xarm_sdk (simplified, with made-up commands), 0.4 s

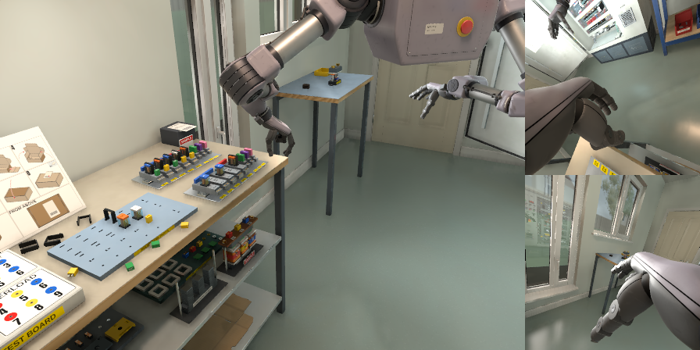R 316 -239 211, 45 38 -81, 89 -17 42, 96, tips 15 -12 123, 26 105 124, 5 106 125, -16 106 122, -40 102 103. L 247 348 116, 5 7 -100, 0 100 7, 39, tips 15 -20 124, 23 -74 125, 5 -74 125, -11 -40 66, -27 -38 60. Base. Camera -992 694 655, 88 -20 -44, -24 -97 -3
right.set_servo_cartesian([316.1, -238.9, 210.9, 152.8, -24.7, 91.5])
right.set_gripper_position(850)
right.move_thumb(15.0, -12.1, 123.1)
right.move_index(25.9, 105.5, 124.4)
right.move_middle(5.0, 106.4, 125.3)
right.move_ring(-16.1, 106.2, 121.7)
right.move_little(-39.7, 102.0, 103.2)
left.set_servo_cartesian([246.5, 348.3, 115.6, 175.9, 3.0, 179.9])
left.set_gripper_position(345)
left.move_thumb(14.9, -19.8, 124.2)
left.move_index(22.9, -73.9, 125.4)
left.move_middle(5.0, -73.8, 125.1)
left.move_ring(-11.3, -40.1, 66.1)
left.move_little(-27.1, -38.0, 60.0)
base.move(0.0, 0.0, 0.0)

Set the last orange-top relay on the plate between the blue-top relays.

right.set_servo_cartesian([315.9, -239.5, 210.8, 152.8, -24.7, 91.5])
right.move_thumb(15.0, -12.0, 123.1)
right.move_index(25.9, 105.4, 124.4)
right.move_ring(-16.1, 106.2, 121.8)
left.set_servo_cartesian([227.3, 342.8, 103.5, 180.2, 0.0, 165.5])
left.set_gripper_position(346)
left.move_thumb(15.0, -19.5, 124.2)
left.move_index(22.9, -73.3, 125.4)
left.move_middle(5.0, -73.3, 125.1)
left.move_ring(-11.3, -40.1, 66.2)
base.move(0.0, 0.1, 0.0)
